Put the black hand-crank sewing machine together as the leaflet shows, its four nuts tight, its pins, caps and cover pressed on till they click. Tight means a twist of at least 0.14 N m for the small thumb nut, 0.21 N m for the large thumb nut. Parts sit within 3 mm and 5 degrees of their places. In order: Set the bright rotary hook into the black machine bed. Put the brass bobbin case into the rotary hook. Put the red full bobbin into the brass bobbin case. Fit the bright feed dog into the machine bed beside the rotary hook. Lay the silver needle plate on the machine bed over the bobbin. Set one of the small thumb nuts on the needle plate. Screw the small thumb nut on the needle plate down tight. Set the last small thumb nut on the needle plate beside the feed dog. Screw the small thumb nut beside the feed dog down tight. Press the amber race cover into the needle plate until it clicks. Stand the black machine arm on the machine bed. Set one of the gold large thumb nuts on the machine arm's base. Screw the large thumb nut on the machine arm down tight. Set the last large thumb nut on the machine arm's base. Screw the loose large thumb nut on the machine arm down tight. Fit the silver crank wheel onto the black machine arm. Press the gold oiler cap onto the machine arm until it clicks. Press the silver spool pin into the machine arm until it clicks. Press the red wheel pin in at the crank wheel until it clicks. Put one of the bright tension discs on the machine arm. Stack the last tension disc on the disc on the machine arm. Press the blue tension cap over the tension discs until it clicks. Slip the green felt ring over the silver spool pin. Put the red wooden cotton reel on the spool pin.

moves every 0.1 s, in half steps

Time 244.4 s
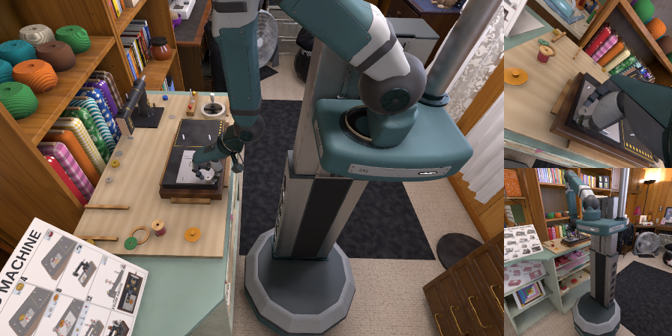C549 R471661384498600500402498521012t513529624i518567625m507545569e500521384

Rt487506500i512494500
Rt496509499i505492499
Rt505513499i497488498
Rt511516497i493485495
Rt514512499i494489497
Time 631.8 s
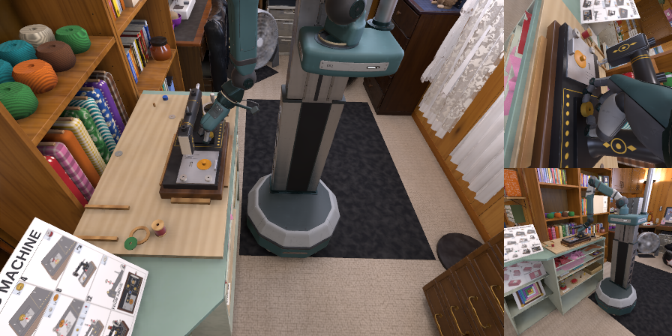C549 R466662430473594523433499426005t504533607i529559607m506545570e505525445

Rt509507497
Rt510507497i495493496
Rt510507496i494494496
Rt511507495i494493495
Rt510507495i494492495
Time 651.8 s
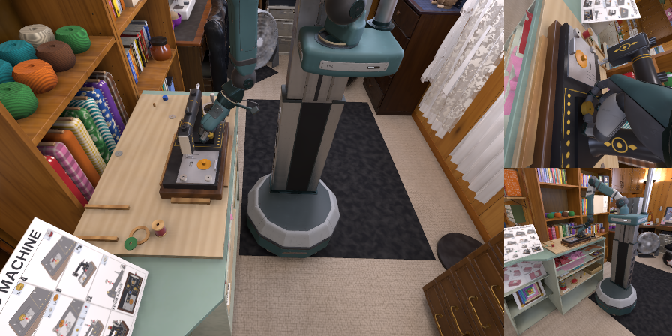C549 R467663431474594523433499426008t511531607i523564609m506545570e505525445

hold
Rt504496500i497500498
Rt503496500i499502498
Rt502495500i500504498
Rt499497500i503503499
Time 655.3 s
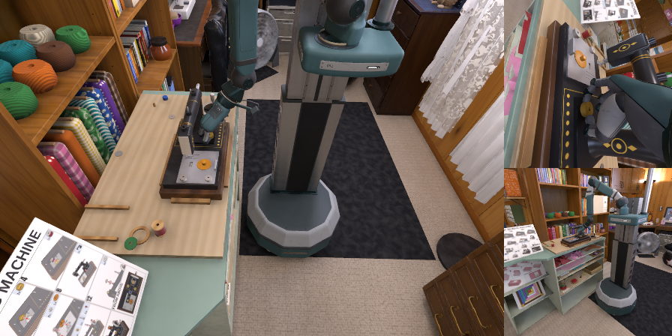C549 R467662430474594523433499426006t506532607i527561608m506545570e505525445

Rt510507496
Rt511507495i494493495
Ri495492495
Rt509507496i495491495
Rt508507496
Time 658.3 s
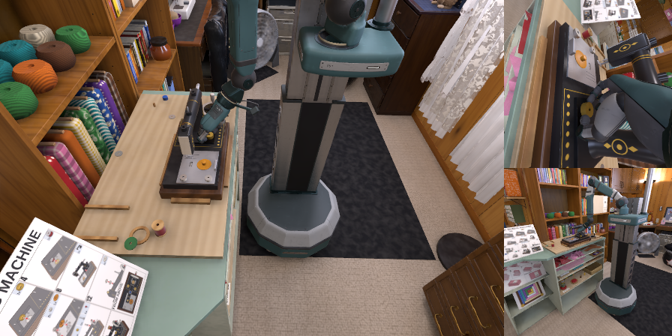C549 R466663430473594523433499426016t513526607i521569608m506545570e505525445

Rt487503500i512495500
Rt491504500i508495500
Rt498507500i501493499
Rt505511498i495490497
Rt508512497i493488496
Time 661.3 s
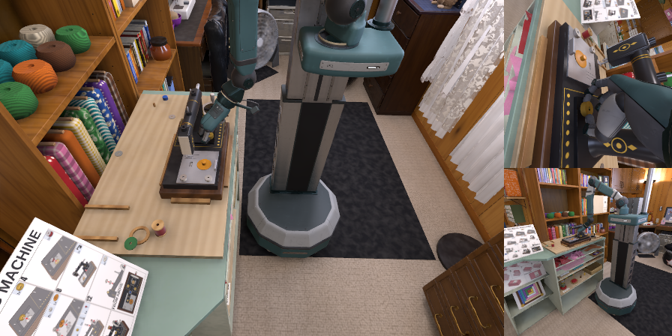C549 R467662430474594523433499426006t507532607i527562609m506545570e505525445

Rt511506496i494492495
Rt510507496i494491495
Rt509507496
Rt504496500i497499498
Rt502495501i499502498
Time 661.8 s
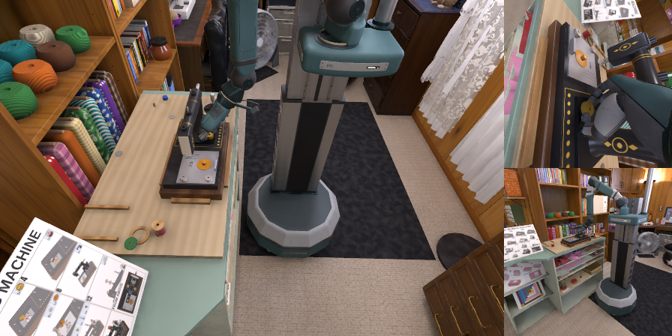C549 R467663430474594523433500426011t516529606i517566610m506545570e505525445

Rt501495501i500504498
Rt499497500i503503499
Rt493499500i507501500
Rt488501500i511497500
Rt487503500i512495500
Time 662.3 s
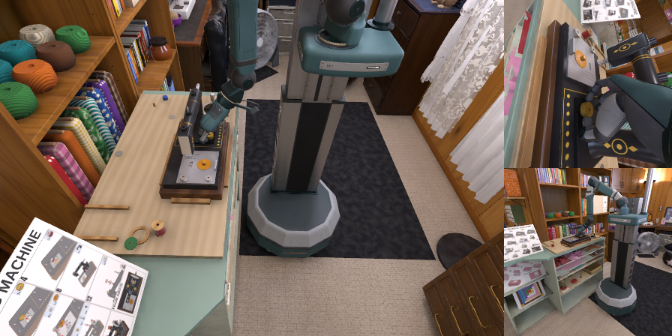C549 R466663430473594523433499426016t510526607i524569608m506545570e505525445

Rt492505500i507494500
Rt500508499i500492498
Rt506512498i494489496
Rt508512497i493489495
Rt508508498i495492497
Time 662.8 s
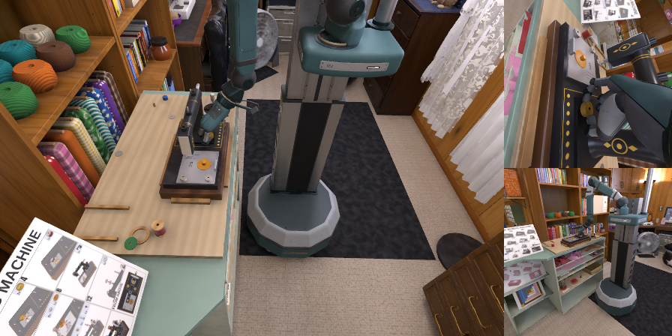C549 R467663430473594523433499426004t504533607i528560608m506545570e505525445

Rt509506498
Rt510506497i495493496
R500504500i494493495
Rt510506496i494493495
Rt510506496i494492495
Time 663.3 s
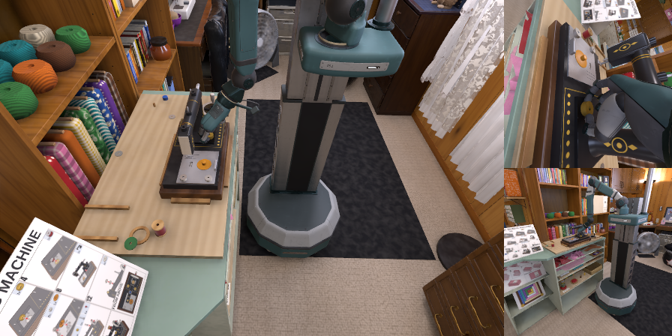C549 R467663431474594523433499426007t509532607i524564609m506545570e505525445

Rt510506496
Rt510507496i496490494
Rt508507497i498489494
Rt504496501i498501498
Rt502494501i499504498
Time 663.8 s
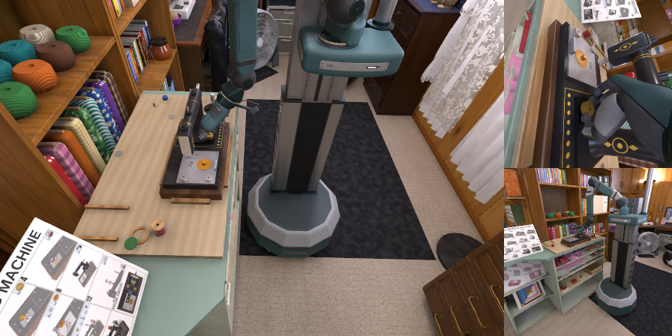C549 R467663430474594523433500426012t515529606i518566609m506545570e504525445

Ri501504498
Rt496497500i505502500
Rt490501500i510498500
Rt486503500i512495500
Rt489505500i509494500
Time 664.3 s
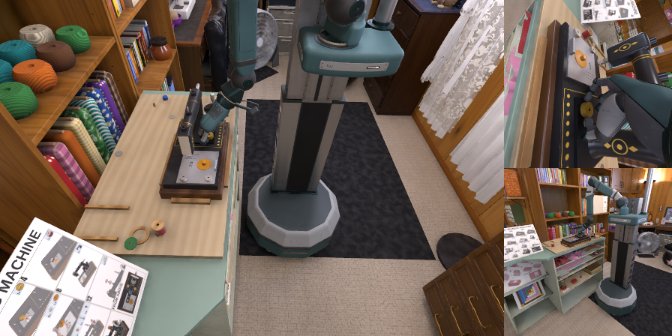C549 R466663430473594523433499426014t505527607i529566608m506545570e504526445

Rt497507499i503493499
Rt504510498i496491497
Rt508512497i493489496
Rt509508499
Rt509507498
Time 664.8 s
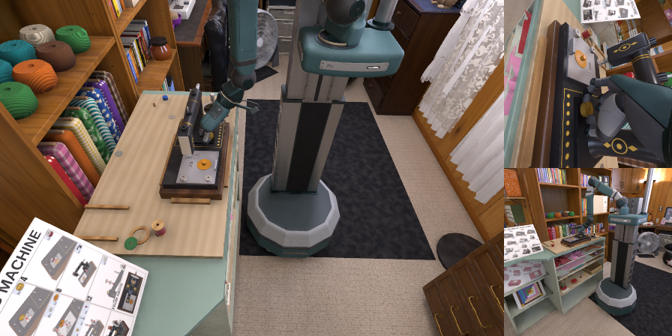C549 R466663430473594523433499426005t505533607i528560608m506545570e505525445

Ri495493496
Rt510507496
Rt510507496i494493495
Rt510506496i494492495
Rt510506496
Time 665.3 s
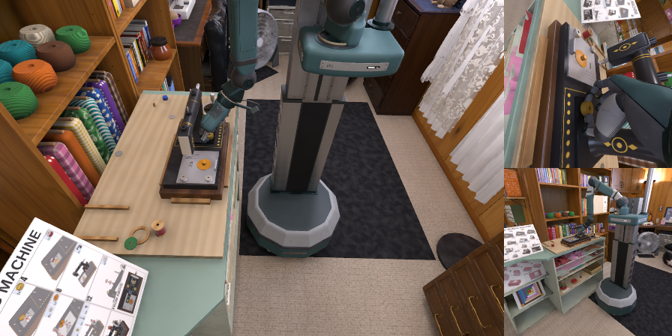C549 R467663431474594523433500426008t510532606i523565610m506545570e505525445

Rt510507496i496490494
hold
Rt505496501i497500498
Rt503495501i498503498
Rt502495501i499504498
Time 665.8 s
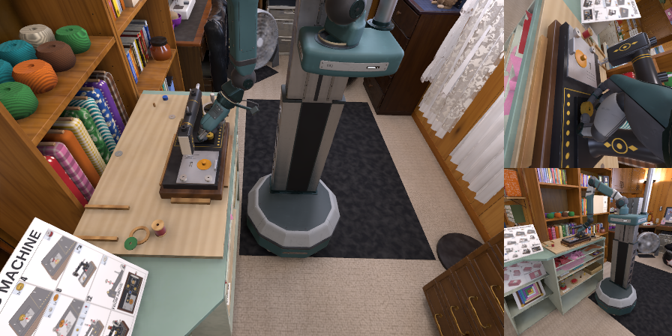C549 R466663430474594523433499426013t516528607i518566609m506545570e505525445

Rt498497500i503503499
Rt492499500i508500500
Rt487502500i512496500
Rt487504500i511495500
Rt493506500i505494500
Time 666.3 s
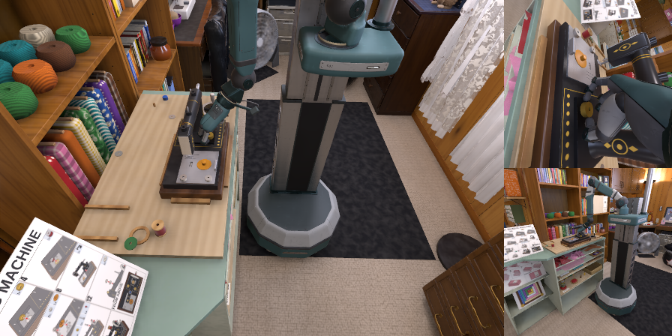C549 R466663430473594523433499426013t503528607i530565608m506545570e504526445

Rt501509499i499491498
Rt507512497i494489496
Rt510509498i494490497
Ri495493497
hold
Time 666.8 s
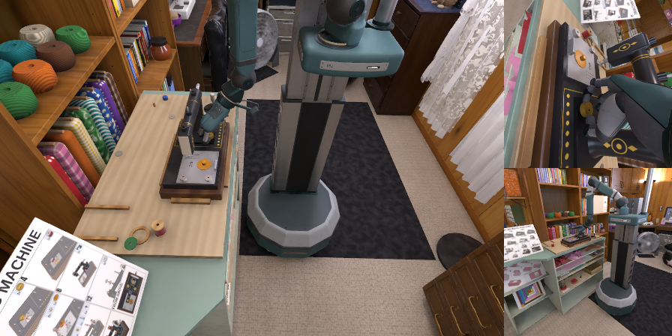C549 R466663430473594523433499426006t506532607i528561608m506545570e505525445

Rt509507497i495493496
Rt509507496i494493495
Rt511507496i494493495
Rt511507496i495492495
Rt510507496i495491495
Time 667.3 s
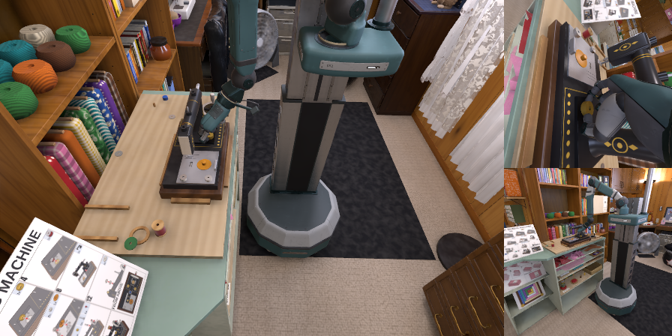C549 R467663431474594523433500426009t511531607i522565610m506545570e504526445

Rt509507496
Rt504497500i496499498
Rt503496500i499501498
Rt502495500i500504498
Rt500496500i502503499
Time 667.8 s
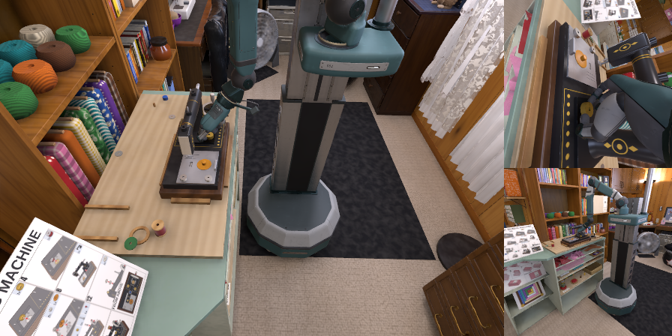C549 R466663430474594523433499426015t516526607i517568608m506545570e505525445

Rt494499500i506502500
Rt489501500i511498500
Rt486504500i512495500
Rt491505500i508494500
Rt498507500i501492499
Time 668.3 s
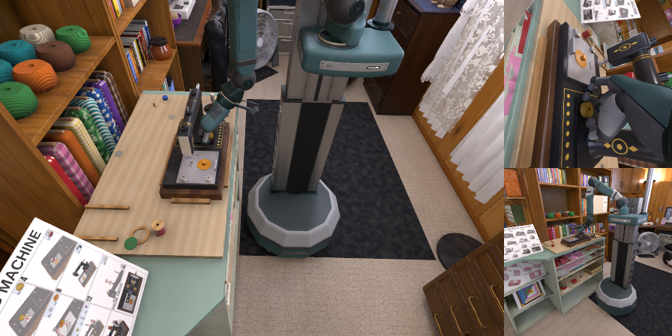C549 R466663430473594523433499426011t502529607i531564608m506545570e504526445

Rt505510498i495490497
Rt508512497i494489496
Rt509508498i495492496
hold
Rt509506497i494493496
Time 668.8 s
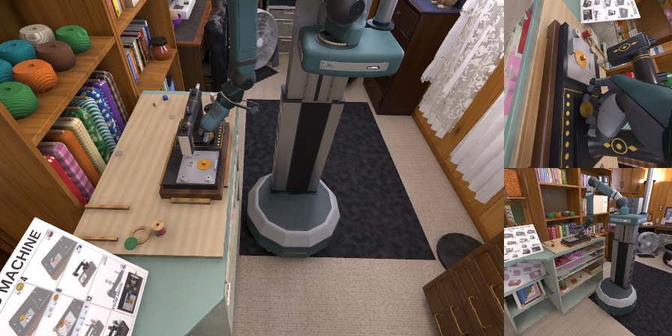C549 R466663430473594523433499426005t506532607i528560608m506545570e505525445

Rt510507497
Rt510507496i493493495
Rt510506496i494492495
Rt511507496i495491494
Ri497490494
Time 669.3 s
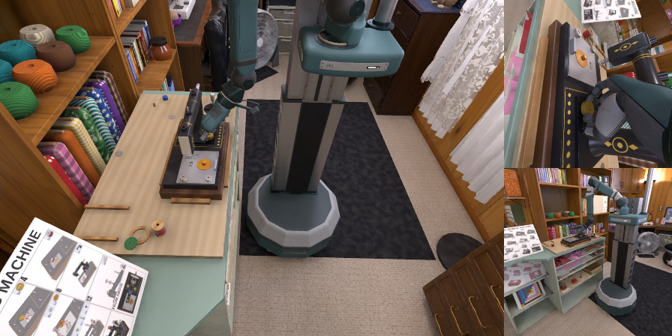C549 R467663431474594523433500426009t512531607i521565610m506545570e504526445

Rt508507496i498489494
Rt503496500i497500498
Rt503495500i499503498
Rt501495500i500504498
Rt497497500i504503499
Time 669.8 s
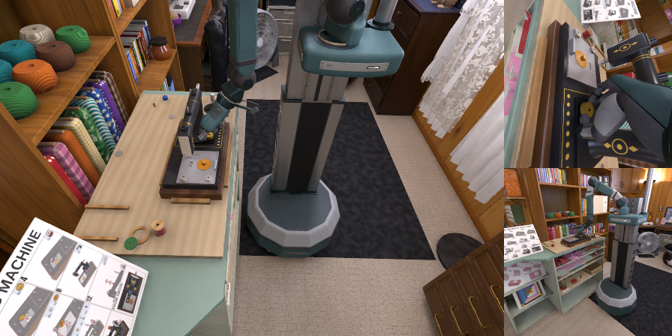C549 R466663430474594523433499426016t516526606i518568608m506545570e505525445

Rt491500500i509500500
Rt487502500i513496500
Rt488504500i510495500
Rt495506500i504493499
Rt503510499i498491498
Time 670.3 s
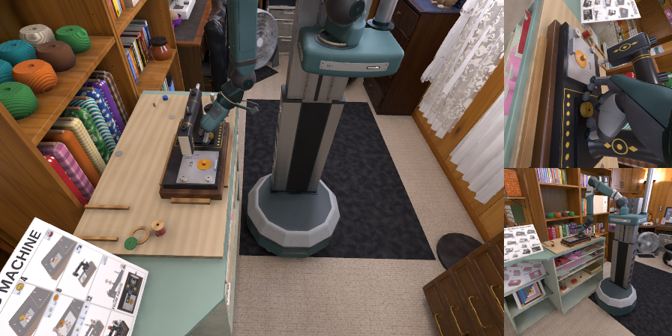C549 R466663430473594523433499426009t502530606i531563607m506545570e504526445

Rt508512498i494488497
Rt509509499i494491497
Rt508507498
Rt508506498
Rt509506497i494493495
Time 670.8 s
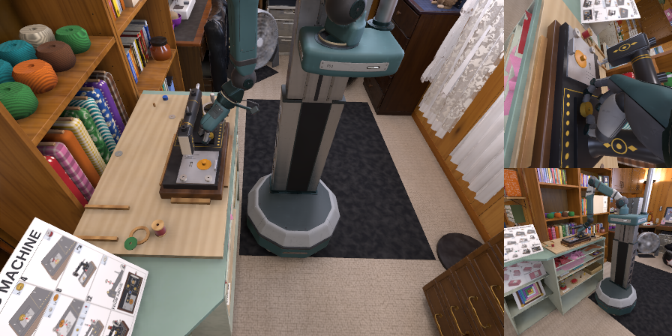C549 R466663430473594523433499426005t506533607i528561609m506545570e505525445

Rt510507497
Rt511506497i494493495
Rt511506496i495491494
Ri495490494
Rt509507496
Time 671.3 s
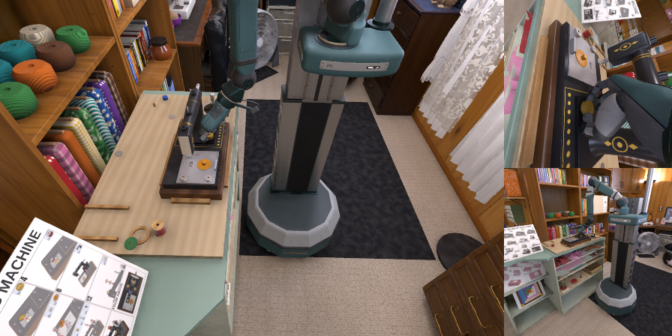C549 R467663431474594523433500426009t512532606i521566610m506545570e504525445

Rt504496501i496499498
Rt503495501i498502498
Rt502494501i499504498
Rt499496500i502503499
Rt493499500i507501500
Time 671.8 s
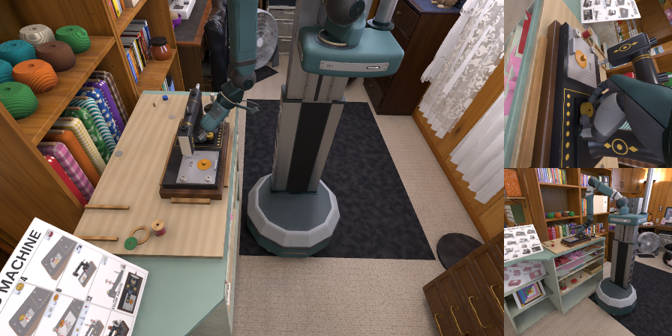C549 R466663430474594523433499426017t516525607i518569608m506545570e505526445

Rt488502500i511497500
Rt487504500i512495500
Rt492505500i507494500
Rt500508499i500492498
Rt507511498i495489497
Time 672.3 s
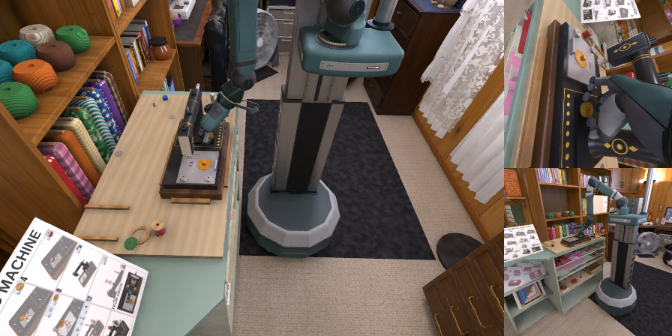C549 R466663430473594523433499426007t503531607i530561607m506545570e504526445

Rt508512497i493489496
Rt509508498i495492497
Ri495493496
Rt509506497i495493495
Rt510506497i494493495
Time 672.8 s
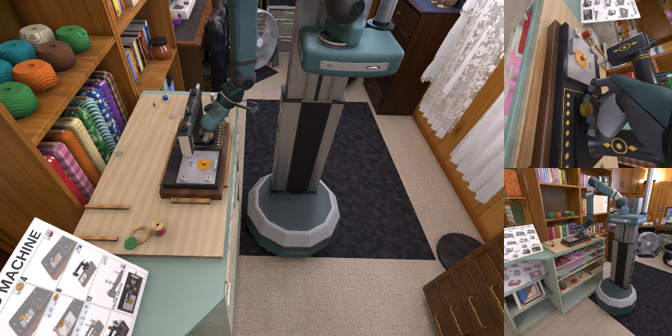C549 R467663430474594523433499426005t506533607i527562609m506545570e505525445

Rt511506497i494493495
Ri494492495
Rt511506496i495490494
Ri496489494
Ri498489494
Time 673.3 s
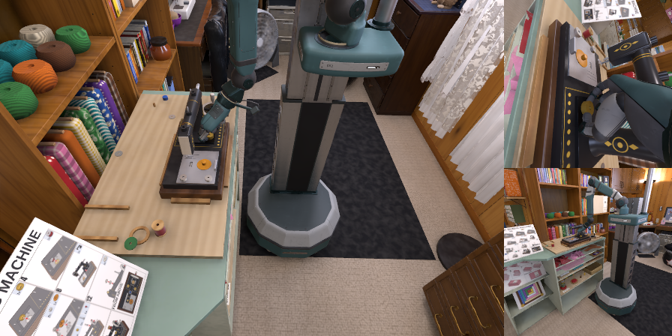C549 R467663431474594523433500426010t514531606i519566610m506545570e504526445

Rt503496501i498501498
Rt502494501i499503498
R500502498t501495501i501504498
Rt496497500i505502499
Rt490501500i510499500
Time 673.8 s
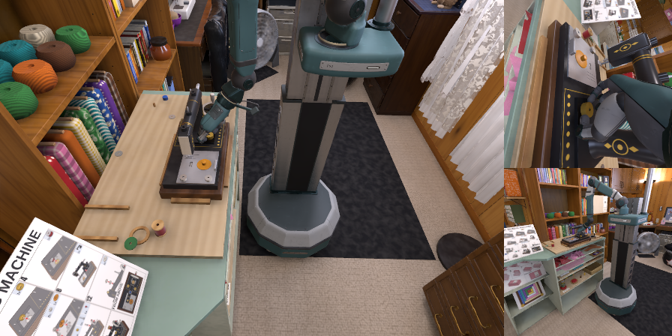C549 R466663430474594523433499426017t516525607i519569608m506545570e504526445

Rt486503500i512495500
Rt489505500i509494500
Rt497506499i503493499
Rt504510498i497491497
Rt508512497i494489496
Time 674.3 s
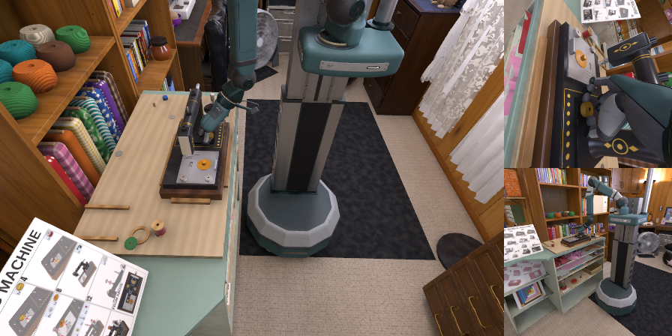C549 R466663430473594523433499426005t504532606i529560607m506545570e504526445

Rt508508499
Rt509507498i495493497
Ri494493496
Rt509506497i493493496
Rt510506496i494493495
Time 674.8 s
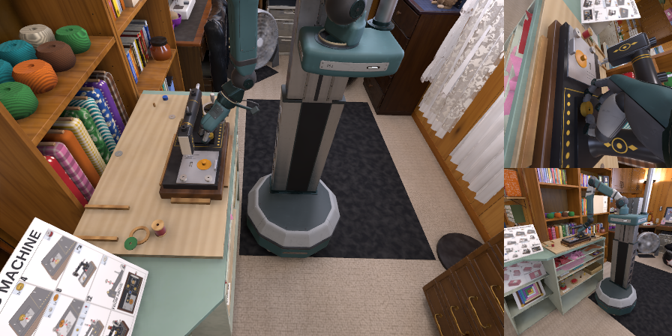C549 R467663430474594523433499426006t507533607i526562609m506545570e504525445

Rt511506496i494492495
Rt511506496i495491494
Ri495490494
Rt509507497
Rt504496501i497499498
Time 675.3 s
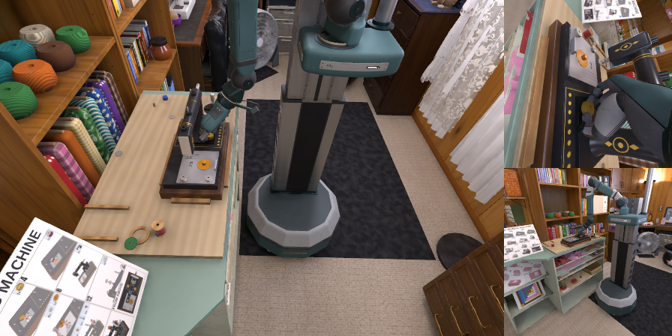C549 R467663431474594524433500426010t515531606i519566610m506545570e504526445

Rt502495501i498502498
Rt501494500i499504498
Rt498497500i503503499
Rt492499500i508500500
Rt487502500i512497500
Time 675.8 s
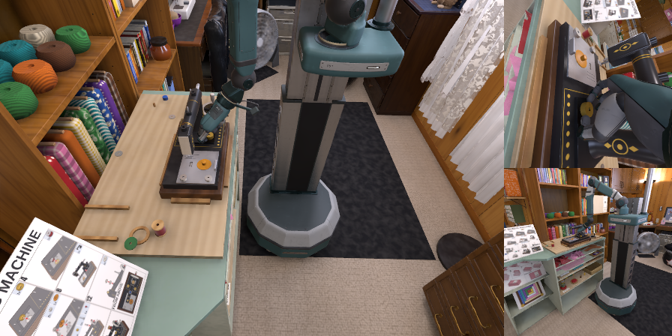C549 R466663430474594523433499426017t514525607i521569608m506545570e504526445

Rt487504500i511495500
Rt494506500i506494500
Rt502509499i499491498
Rt507512498i494489497
Rt509509498i493490496
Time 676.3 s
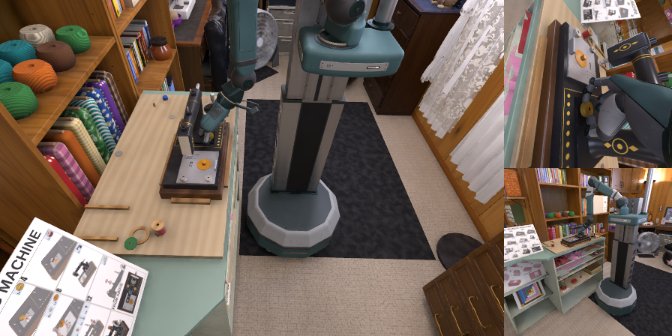C549 R466663430473594523433499426005t504533607i529560607m506545570e504526445

hold
Rt509506497i495493496
Rt509507497i495493496
Rt510507497
Rt510506497i494492495
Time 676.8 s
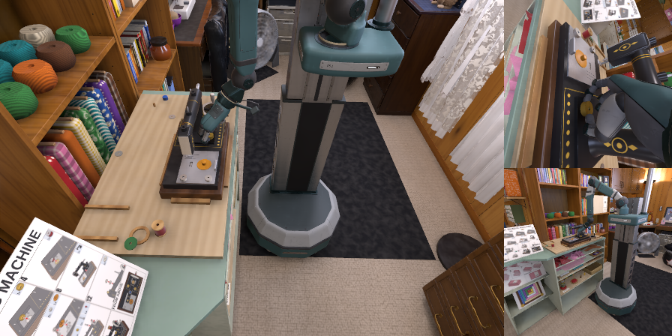C549 R467663431474594523433499426007t508533607i526563609m506545570e504525445

Rt510506496i494491494
Rt510506496i494491494
Rt509507496
Rt504496501i497499498
Rt503495501i499501498
